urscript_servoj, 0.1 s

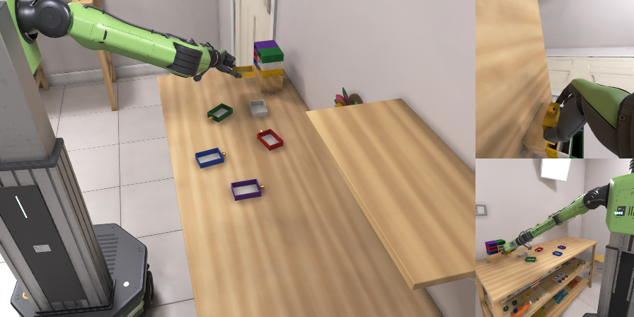R joints -21 68 85 -32 21, 423 -671 93, 7 -79 -61, 99 11 -2, 32, tips 15 14 124, 15 78 125, 6 45 64, -10 42 57. Torso joints 710. Base. Camera -1037 -528 895, 76 -8 -65, -11 -99 -1
servoj([-0.3716, 1.1944, 1.4784, -0.5624, 0.3596])
rq_move(169)
set_thumb([0.015, 0.014, 0.124])
set_index([0.015, 0.078, 0.125])
set_middle([0.006, 0.045, 0.064])
set_ring([-0.010, 0.042, 0.057])
set_torso([0.710])
set_base([0.000, 0.000, 0.0000])

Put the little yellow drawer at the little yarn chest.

servoj([-0.3551, 1.1839, 1.4724, -0.5638, 0.3478])
rq_move(210)
set_thumb([0.014, 0.021, 0.123])
set_index([0.016, 0.071, 0.125])
set_ring([-0.010, 0.041, 0.058])
set_base([0.000, 0.000, 0.0001])
